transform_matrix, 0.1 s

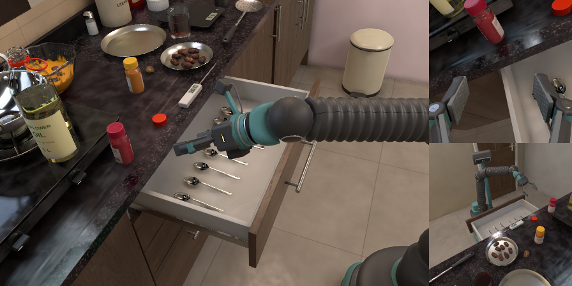R 654 217 236, 87 6 -48, -15 -91 -38, 72. Camera 335 710 778, 34 -64 -68, -91 -41 -7
matrix: 0.463 -0.154 0.873 0.654 -0.410 -0.910 0.057 0.217 0.786 -0.385 -0.484 0.236; gripper: 0.072

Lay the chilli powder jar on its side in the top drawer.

matrix: 0.416 -0.061 0.908 0.688 -0.279 -0.958 0.064 0.223 0.866 -0.280 -0.415 0.240
